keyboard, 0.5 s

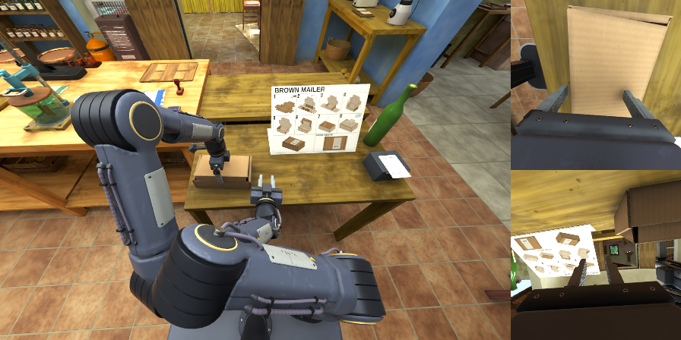R 45 579 371, 6 27 96, -100 -3 8, 34. L -147 616 443, 0 100 1, 4 -1 100, 105. Base. Head 2 54. Camera 705, 0 81 58, 100 0 0

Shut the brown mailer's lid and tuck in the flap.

L> f11 s1 z2
